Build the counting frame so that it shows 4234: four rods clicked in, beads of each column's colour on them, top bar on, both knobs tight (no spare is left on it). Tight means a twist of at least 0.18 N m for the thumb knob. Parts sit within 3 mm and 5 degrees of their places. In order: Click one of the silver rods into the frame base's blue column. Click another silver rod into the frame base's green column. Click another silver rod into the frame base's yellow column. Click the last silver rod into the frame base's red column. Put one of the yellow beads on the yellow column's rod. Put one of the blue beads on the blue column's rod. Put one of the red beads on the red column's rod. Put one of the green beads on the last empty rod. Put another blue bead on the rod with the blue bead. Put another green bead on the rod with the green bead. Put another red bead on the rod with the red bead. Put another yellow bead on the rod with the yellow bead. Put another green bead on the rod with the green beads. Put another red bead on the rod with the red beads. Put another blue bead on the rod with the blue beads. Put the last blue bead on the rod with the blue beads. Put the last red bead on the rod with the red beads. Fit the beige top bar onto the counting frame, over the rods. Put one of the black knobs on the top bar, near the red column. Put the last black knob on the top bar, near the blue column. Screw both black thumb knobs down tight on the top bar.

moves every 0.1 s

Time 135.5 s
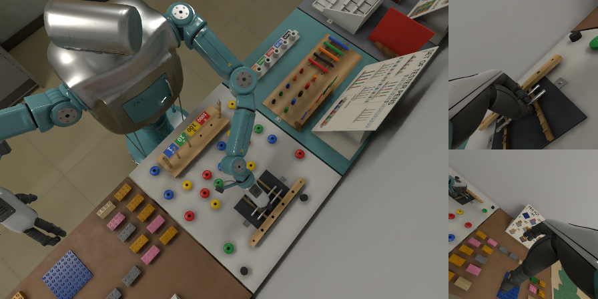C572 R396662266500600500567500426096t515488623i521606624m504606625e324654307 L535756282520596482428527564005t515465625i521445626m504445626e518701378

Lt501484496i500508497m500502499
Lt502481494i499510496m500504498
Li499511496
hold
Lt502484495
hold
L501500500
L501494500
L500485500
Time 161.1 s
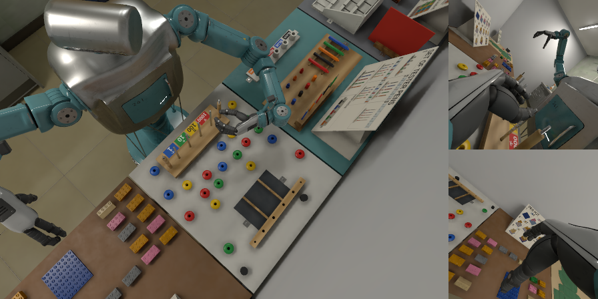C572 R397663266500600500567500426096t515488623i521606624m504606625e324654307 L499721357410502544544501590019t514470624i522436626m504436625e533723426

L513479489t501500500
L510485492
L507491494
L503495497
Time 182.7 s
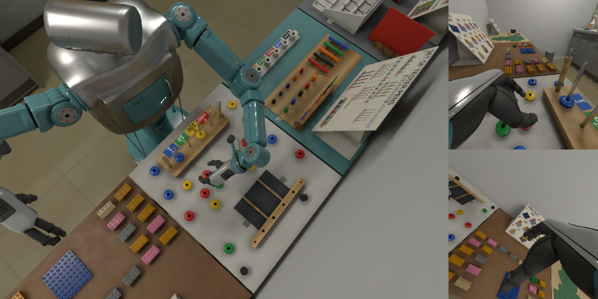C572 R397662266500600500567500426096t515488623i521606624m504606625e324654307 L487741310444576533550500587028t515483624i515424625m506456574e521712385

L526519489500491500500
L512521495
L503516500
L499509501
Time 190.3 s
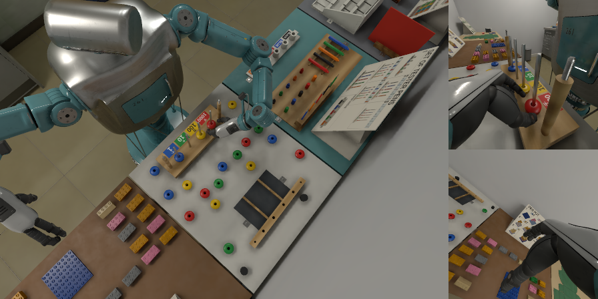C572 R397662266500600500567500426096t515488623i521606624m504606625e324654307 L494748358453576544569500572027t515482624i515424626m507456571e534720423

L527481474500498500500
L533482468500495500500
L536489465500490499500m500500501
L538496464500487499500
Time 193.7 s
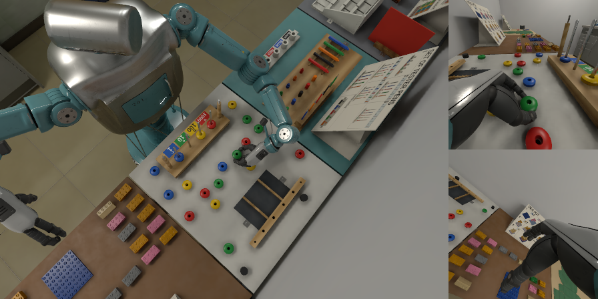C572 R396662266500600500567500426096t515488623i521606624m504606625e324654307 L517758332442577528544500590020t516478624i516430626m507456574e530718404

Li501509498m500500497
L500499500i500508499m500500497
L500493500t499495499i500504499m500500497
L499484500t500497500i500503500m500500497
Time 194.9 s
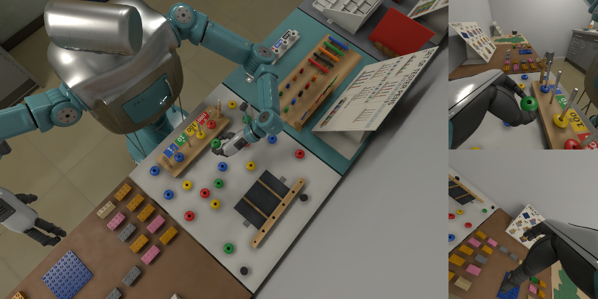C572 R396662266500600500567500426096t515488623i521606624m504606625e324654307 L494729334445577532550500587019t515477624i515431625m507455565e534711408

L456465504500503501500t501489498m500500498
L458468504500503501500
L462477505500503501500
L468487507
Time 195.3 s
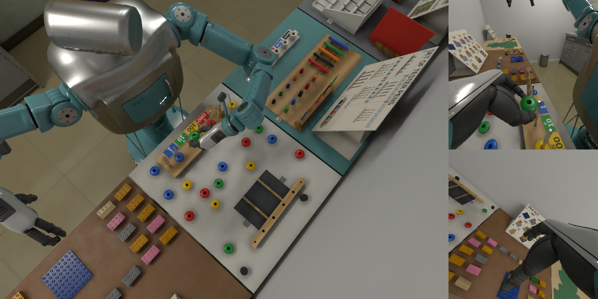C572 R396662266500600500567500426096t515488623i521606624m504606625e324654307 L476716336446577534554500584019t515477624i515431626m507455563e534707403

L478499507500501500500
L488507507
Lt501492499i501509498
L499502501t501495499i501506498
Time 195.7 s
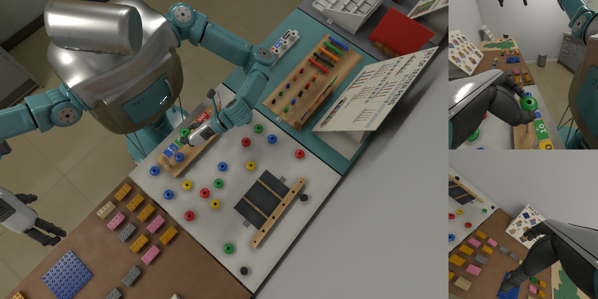C572 R397662266500600500567500426096t515488623i521606624m504606625e324654307 L470717339447577535555500584019t515477624i515431626m507455563e534708404

Lt501496499i501505499m500500501
L500501500t500495499m500500502
Lm500501503
hold
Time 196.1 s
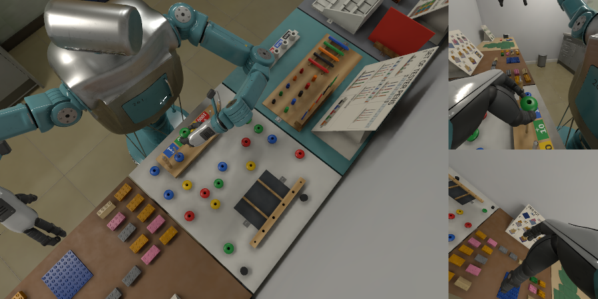C572 R396662266500600500567500426096t515488623i521606624m504606625e324654307 L470717339446577535555500584020t515478624i515430625m507455564e534708404

hold
L501500500
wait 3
L501505500
L501510499
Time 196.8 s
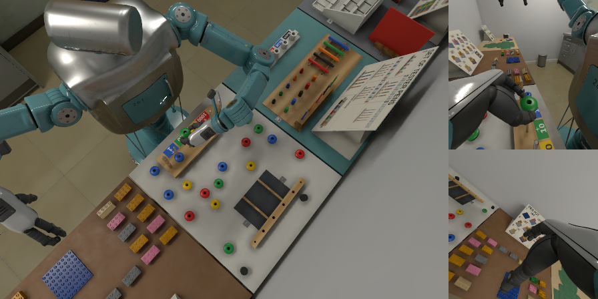C572 R396662266500600500567500426096t515488623i521606624m504606625e324654307 L470718339447577535555500584019t515478624i515430625m507456566e534709404

L501517499e500505504
L500523500
L500530500
L500537500
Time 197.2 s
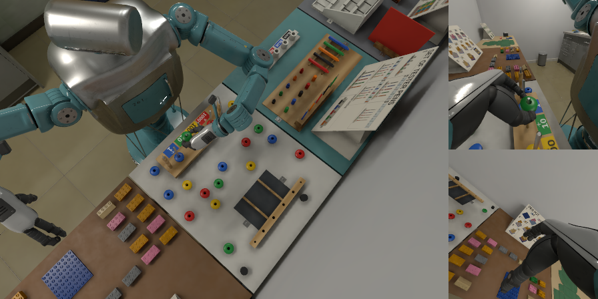C572 R397662266500600500567500426096t515488623i521606624m504606625e324654307 L470727339446577535555500584019t515478624i515430625m507456566e533713406

L500540500
L500540500
L500536500
L500531500
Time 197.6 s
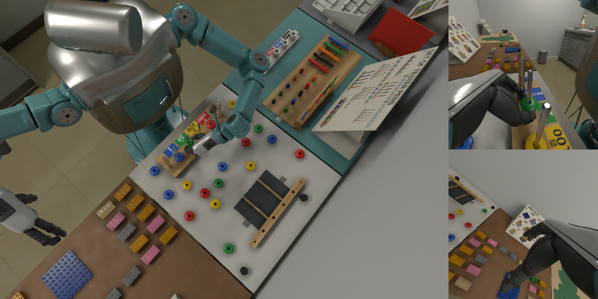C572 R397662266500600500567500426096t515488623i521606624m504606625e324654307 L470742339446577535555500584019t515478624i515430625m507456566e531721409

L500523500
L499515500
L500507500
L500502500
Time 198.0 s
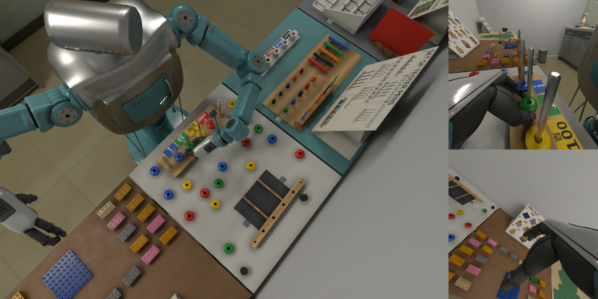C572 R397662266500600500567500426096t515488623i521606624m504606625e324654307 L470751339446577535555500584019t515478624i515430625m507456566e529724410

hold
hold
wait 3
L500499500
Lt502495499i500505499m500500501
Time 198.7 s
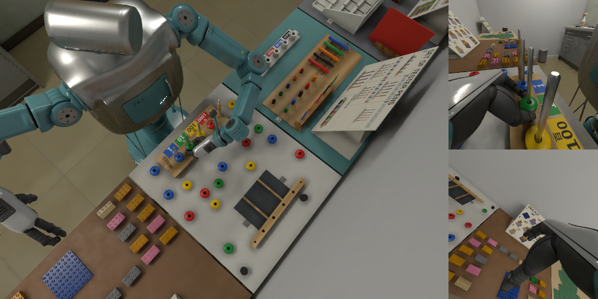C572 R397662266500600500567500426096t515488623i521606624m504606625e324654307 L470751339446577535555500584019t515478624i515430625m507456566e529724410

hold
hold
Lt500497500i500502500
Lt499500500i501500500m500500499
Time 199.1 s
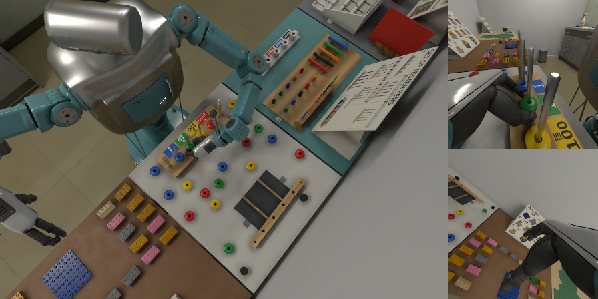C572 R397662266500600500567500426096t515488623i521606624m504606625e324654307 L470751339446577535555500584020t516478624i515430625m507456567e529724410

L501499499t499501500i500499500
Lt499502500i500498500
Lt500502500i500498500
L501499500t500503500i500497500
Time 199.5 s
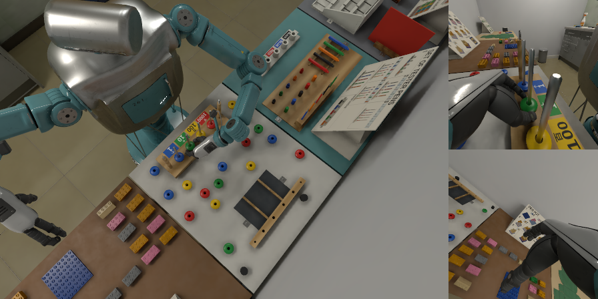C572 R397662266500600500567500426096t515488623i521606624m504606625e324654307 L470750338446577535555500584023t515480624i515428626m507456566e529724409

L504497498t500504500i500495500m500500504
L508493495t500503500m500500506
L514487490m500500506e503489492
L522483486m499500504e503485489
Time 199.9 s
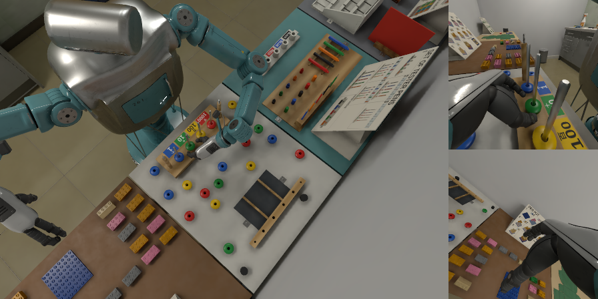C572 R397662266500600500567500426096t515488623i521606624m504606625e324654307 L474747336446577535555500584028t515483624i515423626m507457571e530722408

L530482481500499500500
L537483477500498500500m500500502
L541489475501497500500m500500501
L544496475501496500500
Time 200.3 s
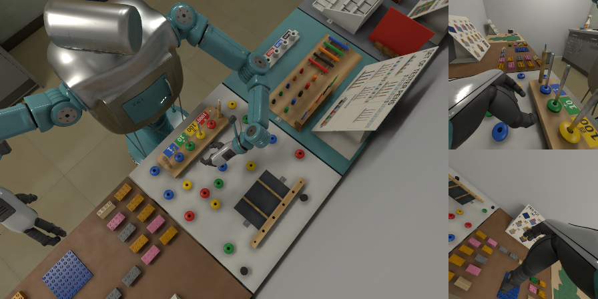C572 R397662266500600500567500426096t515488623i521606624m504606625e324654307 L486741328446577534553500585028t515483624i515423626m506457574e530715401

L544501476500495500500
L541505478500494500500
L530513484500495499500
L519520490500497499500
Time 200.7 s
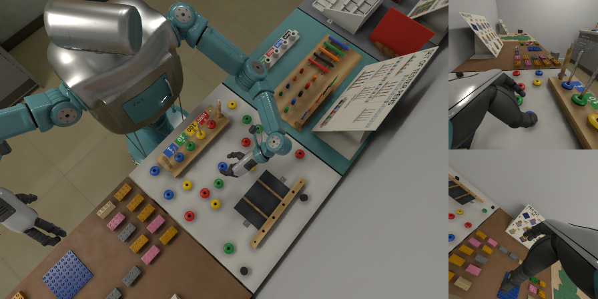C572 R397662266500600500567500426096t515488623i521606624m504606625e324654307 L505743318442576530546500589028t515483624i515423626m506457574e526712392

L508520496
L501515499
L499509500
hold
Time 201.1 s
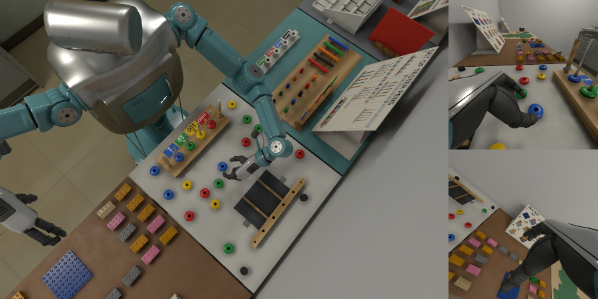C572 R397662266500600500567500426096t515488623i521606624m504606625e324654307 L507749317442576529545500589028t515483624i515423626m506457574e524713390

hold
hold
L497505502
L494510503
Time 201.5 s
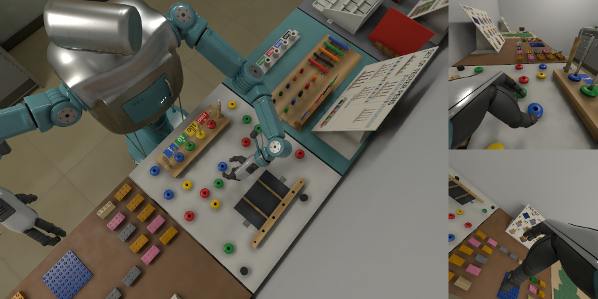C572 R396662266500600500567500426096t515488623i521606624m504606625e324654307 L506751317442576529545500589028t515483624i515423626m506457574e525714391

L492515504500499499500e503508510
L490518505
L491516505499500500500
L494512503
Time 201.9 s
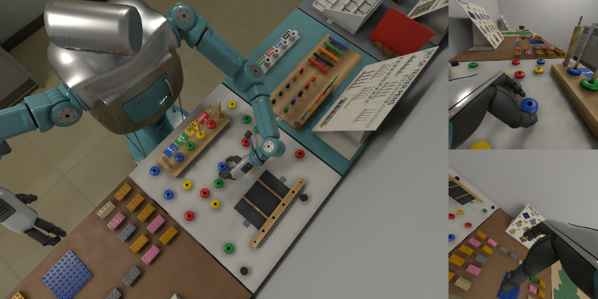C572 R397662266500600500567500426096t515488623i521606624m504606625e324654307 L502757319443577528544500590028t515483624i515423626m506457574e525718394

L497506502
L498502501
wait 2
Lt500497500i500504500
Lt500495500i500506500
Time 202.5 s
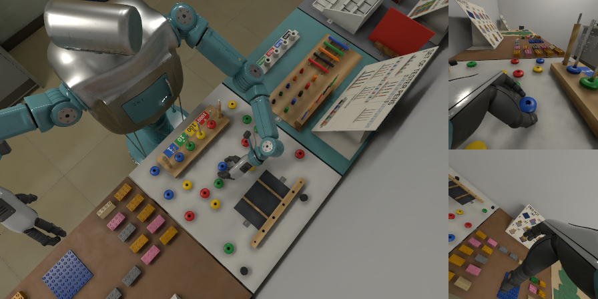C572 R397662266500600500567500426096t515488623i521606624m504606625e324654307 L502758319443577528544500590028t515483624i515423626m506457574e525719395

Li500506500
Lt500496500i500506500
Lt500496500i500506500
Lt500499500i500504499
Lt500495499i501507498m500500499
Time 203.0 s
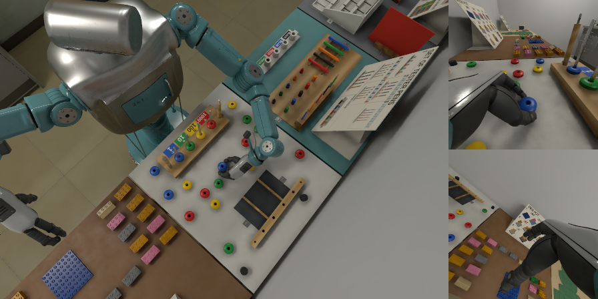C572 R396662266500600500567500426096t515488623i521606624m504606625e324654307 L502758319443577528545500590021t516479624i515429626m506457574e525719395

Lt500493499i501508498m500500497
L500499500t500496499i501504499
L500493500m500500497
L500485500m500500497
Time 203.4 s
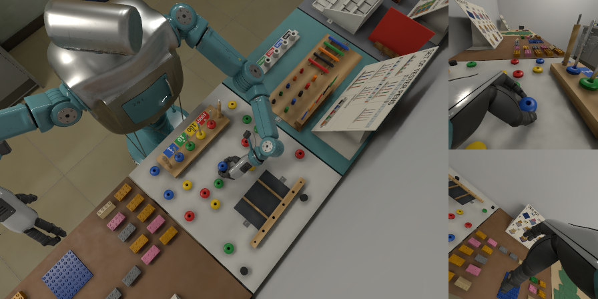C572 R397663266500600500567500426096t515488623i521606624m504606625e324654307 L502757319443577528545500590021t516479624i516430625m506457571e525719395

L497476500501500501500m500500497
L491468501
L481463502500502500500
L470461503500503500500t500495499i500504499m500499499e507487503
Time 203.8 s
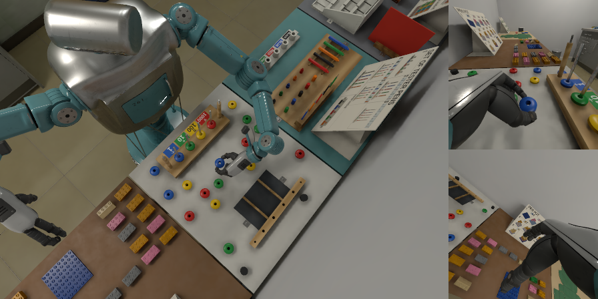C572 R397662266500600500567500426096t515488623i521606624m504606625e324654307 L497745320443577529545500589021t516479624i516430625m506457568e528715396

L463462504500503500500t500494499i500505499m500499498
L461463505501503501500t500493499i500506499m500499498
L460464505500503501500t501492499i501507499m500500497
L460464504500503501500t501491499i501508499m500500497
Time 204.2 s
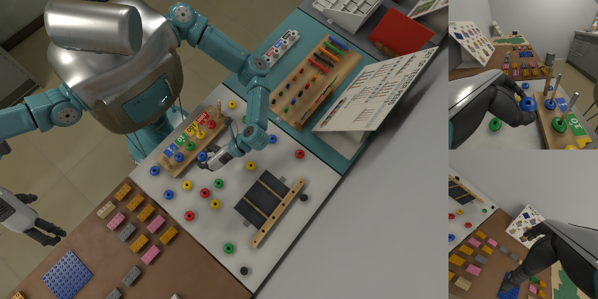C572 R397662266500600500567500426096t515488623i521606624m504606625e324654307 L483731322444576532549499587021t515479624i515430625m506455566e529710395

L461464504500503501500t501490498i501510498
L462466505500503501500
L465477506500503500500t500489498i501511498m500499499
L470488508500502500500
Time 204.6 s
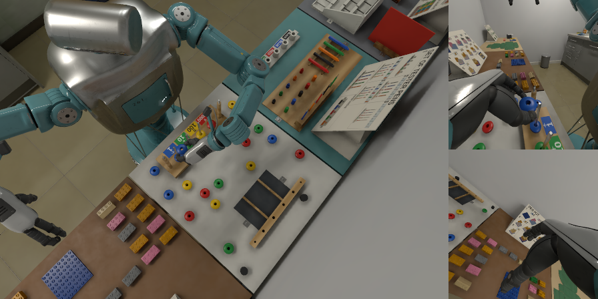C572 R396662266500600500567500426096t515488623i521606624m504606625e324654307 L465716324446577534553500585020t516478624i515430625m506455563e528706391

L480500508e500499499
L489506506500501501500t500491499i501510498
L496506503t500492499i501509498
Lt500495499i500505499
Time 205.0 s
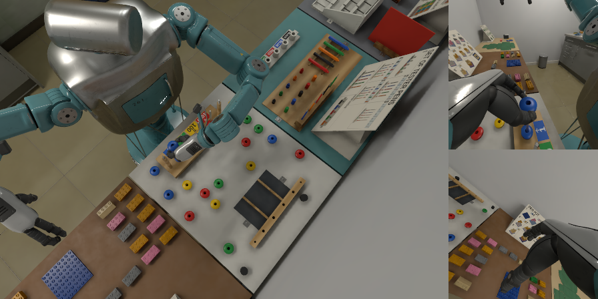C572 R397662266500600500567500426096t515488623i521606624m504606625e324654307 L459716327446576535554500584021t515478624i515431625m506455563e528706391

Lm500501502
Li501504499m500501503
hold
hold
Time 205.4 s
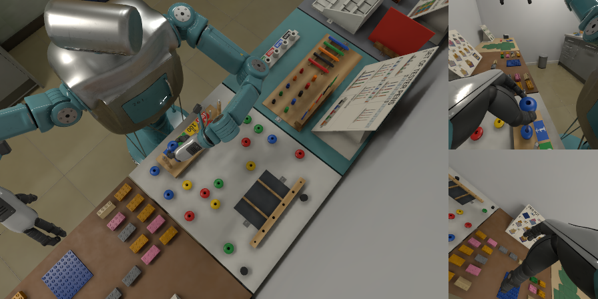C572 R397662266500600500567500426096t515488623i521606624m504606625e324654307 L459717327446576535554500584021t515478624i515430625m506456565e528706391

L500505501
L500512501
L500521500
L500528500
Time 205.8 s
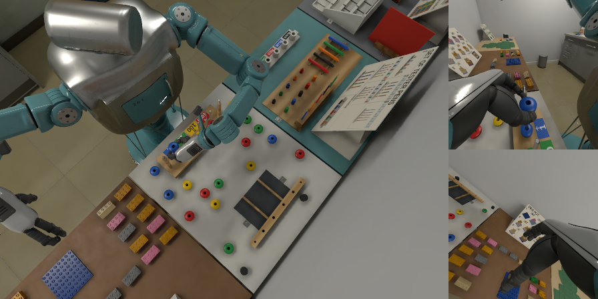C572 R397662266500600500567500426096t515488623i521606624m504606625e324654307 L459720327446576535554500584021t515478624i515430625m506456566e527709392

L500536500
L500542500
L500542500
L500538500
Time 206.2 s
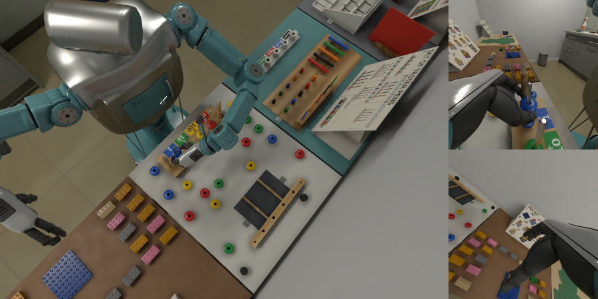C572 R397662266500600500567500426096t515488623i521606624m504606625e324654307 L459736327446576535554500584020t515478624i515430625m506456566e525718395

L500529501e498510505
L501519500e499505504
L501509500
hold
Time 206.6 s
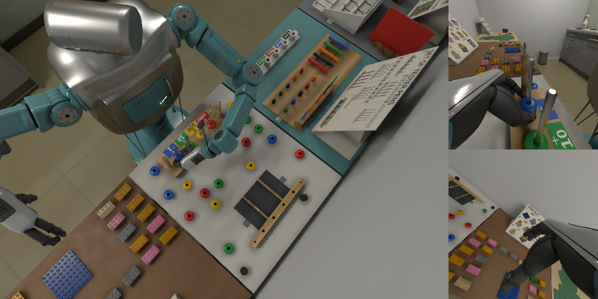C572 R397662266500600500567500426096t515488623i521606624m504606625e324654307 L460747327446576535554500584020t515478624i515430625m506456566e524721396

hold
hold
Lt500498500i500503500
L501499499t500499500i500501500
Lt500501500i500499500
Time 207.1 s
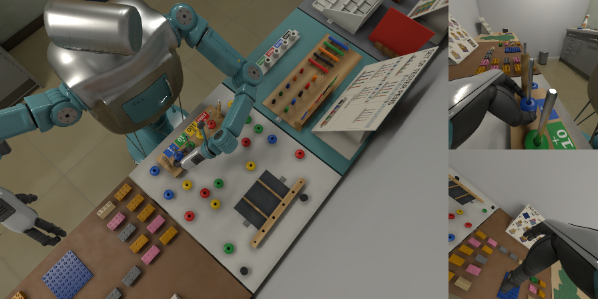C572 R397662266500600500567500426096t515488623i521606624m504606625e324654307 L460747327446576535554500584021t515479624i515429626m506456566e524721396

Lt500502500i500498500
Lt500503500i500497500
L501499500t500503500i500497500
L504496498t500503500i500496500m500501503
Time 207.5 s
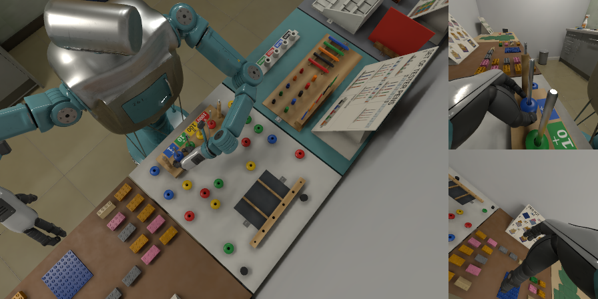C572 R397662266500600500567500426096t515488623i521606624m504606625e324654307 L460746327446576535554500584026t515481624i515426626m506456566e524721396

L508493495m500501505
L514488491m500500506
L520484487i500499500m500500505
L528482482500498500500
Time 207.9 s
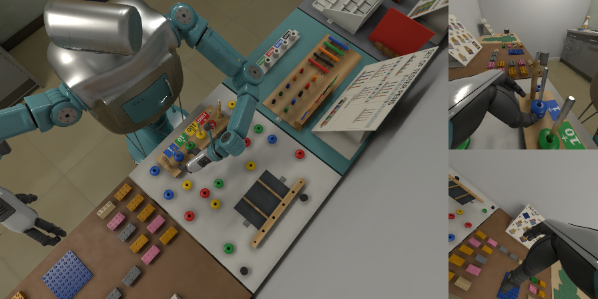C572 R397662266500600500567500426096t515488623i521606624m504606625e324654307 L466742323446576535554500584028t515483624i515424626m506456572e525718394

L535483479500496499500m500500502
L541491478500492499500
L544498477500489500500
L545504478500486500500
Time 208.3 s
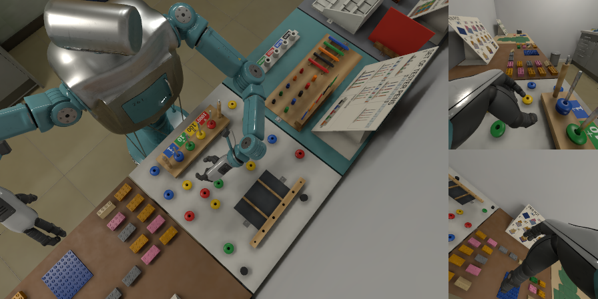C572 R397662266500600500567500426096t515488623i521606624m504606625e324654307 L484738312441576528543500590028t515483624i515423626m506456574e525713391

L544506478500485499500e502492498
L543508479500485499500e501492497
L540509481499487499500
L528516486499490499500
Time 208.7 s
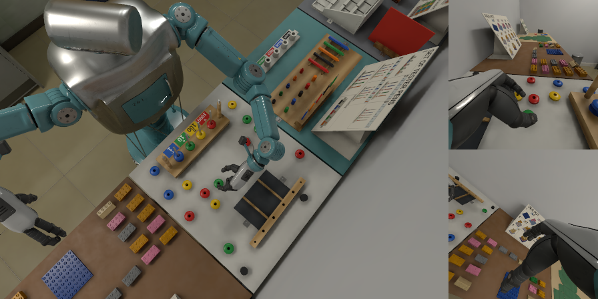C572 R397662266500600500567500426096t515488623i521606624m504606625e324654307 L502741304437576515524500597028t515483624i515423626m506456574e525711389

L515522491500493499500
L505521496
L500514499
L499507500
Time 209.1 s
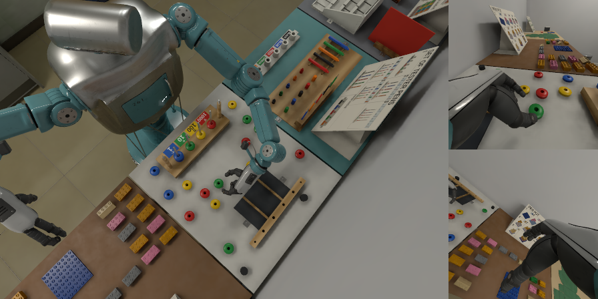C572 R397662266500600500567500426096t515488623i521606624m504606625e324654307 L504749302437577513520499598028t515483624i515423626m506456574e523713388

hold
hold
hold
L496505501
L493511501499500501500
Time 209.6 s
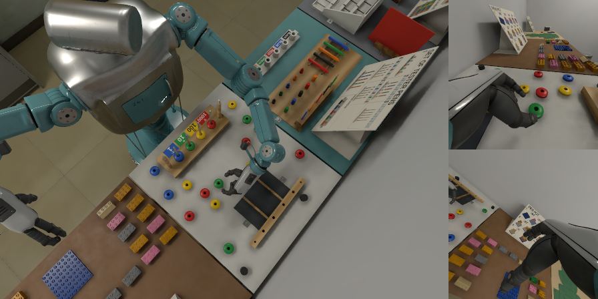C572 R397662266500600500567500426096t515488623i521606624m504606625e324654307 L504749302437577513520500598028t515483624i515423626m506456574e523714388

L490517501
L488519502
L489516502
L492512502
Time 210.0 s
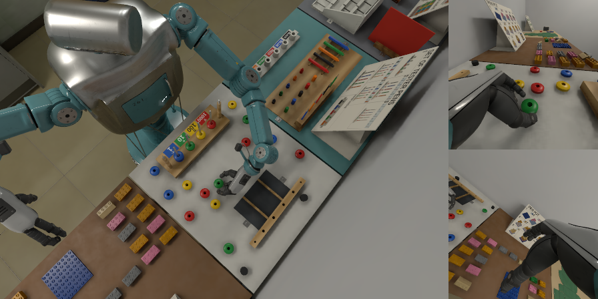C572 R397662266500600500567500426096t515488623i521606624m504606625e324654307 L499757303437576512520500598028t515483624i515423626m506456574e522719390

hold
L499503500
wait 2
Lt499497500i500503500
Lt499495500i500505500
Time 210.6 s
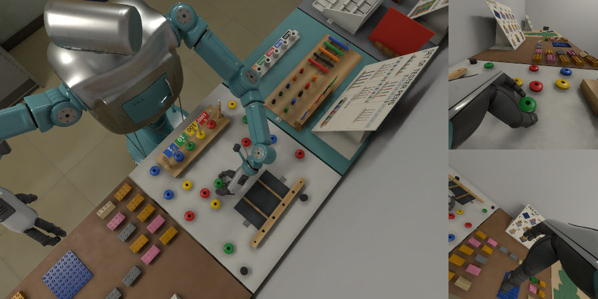C572 R396662266500600500567500426096t515488623i521606624m504606625e324654307 L498758303437576512520501598028t516483624i515424626m506456574e521720390

hold
Lt499496500i500506500
Lt499496500i500506500
Li500506500
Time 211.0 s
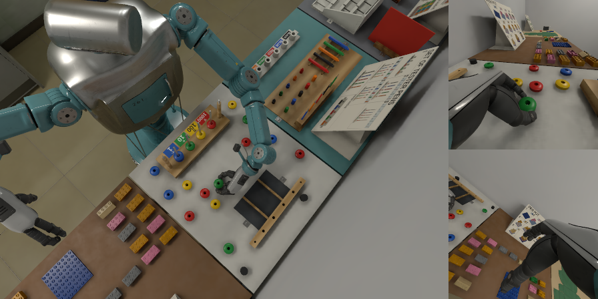C572 R396662266500600500567500426096t515488623i521606624m504606625e324654307 L498758303437576512520501598021t516479624i515429626m506456574e521720390

Lt499500500i500502500
Lt499496499i500505498m500500499
Lt500491498i501509497m500500497
Lt500489498i501510497
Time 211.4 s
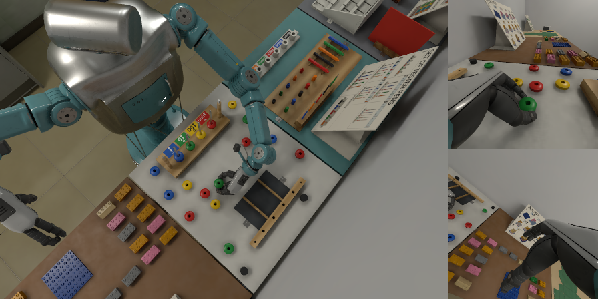C572 R396662266500600500567500426096t515488623i521606624m504606625e324654307 L498758303437576512520501598020t516478624i515432625m506456573e521720390

L500499500i501509498m500500497
L500493500m500500497
L500485500t500491499i501507499m500500497
L498474503500501500500t500495499i501504499m500500497e510488505
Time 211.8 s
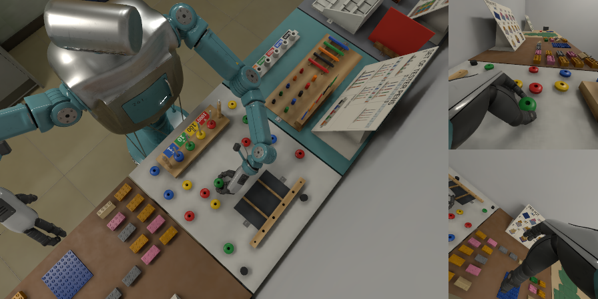C572 R397663266500600500567500426096t515488623i521606624m504606625e324654307 L498755303437576512520500598019t516478624i515432625m506456569e522719390

L494466508500502500500t500496499m500500497e513485508
L487462517500504500500i500505499
L481461525500506500500t500494499i500506499
L476463530501507500500t500493499m500499499
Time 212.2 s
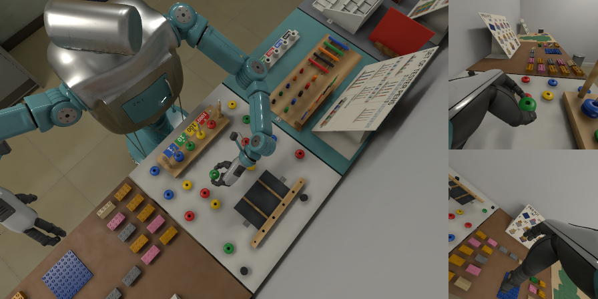C572 R396662266500600500567500426096t515488623i521606624m504606625e324654307 L493740310438577516525500597020t516478624i515431625m506456566e528714396

L475464532501507500500t500492499i501508499m500499498
L474464533500507501500t500491498i501509498m500499498
L474464533500508501500t500490498i501510498m500500498
L474464532501508501500e509485510
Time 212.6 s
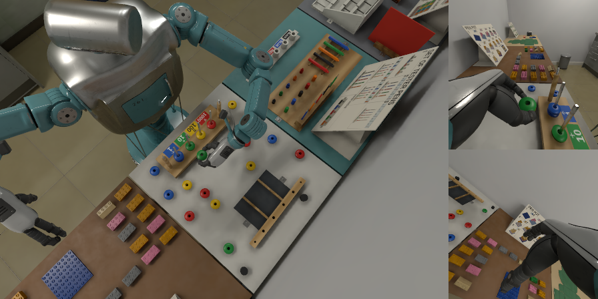C572 R397662266500600500567500426096t515488623i521606624m504606625e324654307 L482725324440577522535500594019t516478624i515432625m506455564e533710403

L475467531501507501500t501490498m500500499
L477477529500506501500
L479488525500505500500
L485499517
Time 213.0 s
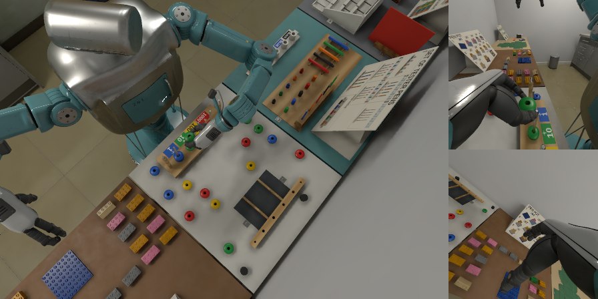C572 R396662266500600500567500426096t515488623i521606624m504606625e324654307 L473715335442577526542500591019t516477624i515432625m506455563e536706407

L491505509501502501500
L496506504t500492498i501508498
Lt500495499i501505499
Lt500496499i501504499m500500502
